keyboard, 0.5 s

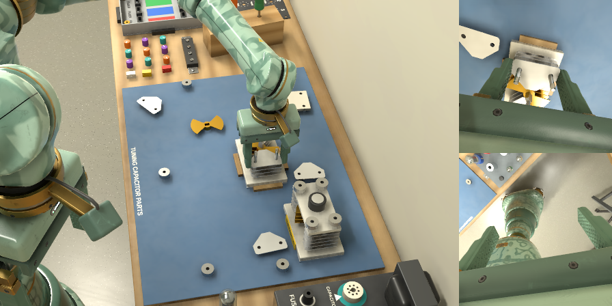R -178 556 362, 0 100 0, -30 0 -95, 110. L 71 933 855, 0 100 0, -98 0 -17, 61. Base. Camera 1864, 0 73 68, 100 0 0

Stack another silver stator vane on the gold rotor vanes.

L> z15
